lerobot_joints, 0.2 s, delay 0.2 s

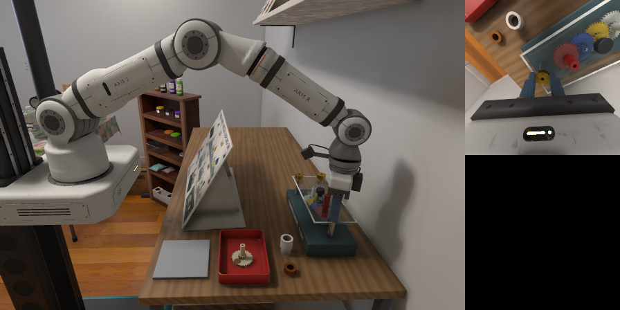R joints 12 59 64 0 58 -165, 740 -138 925, 0 1 -100, 45 89 1, 26. Torso joints 568. Base. Camera 459 -706 1324, 4 92 -39, 100 -4 1
{"j1.pos": 11.6, "j2.pos": 58.7, "j3.pos": 63.6, "j4.pos": 0.5, "j5.pos": 58.0, "j6.pos": -165.3, "grip.pos": 24, "t1.pos": 567.8, "forward.pos": 0.0, "left.pos": 0.0, "turn_left.pos": 0.0}

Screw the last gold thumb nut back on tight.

{"j1.pos": 11.6, "j2.pos": 59.0, "j3.pos": 63.5, "j4.pos": 0.5, "j5.pos": 57.7, "j6.pos": -165.4, "grip.pos": 0, "t1.pos": 567.8, "forward.pos": 0.0, "left.pos": 0.0, "turn_left.pos": 0.0}
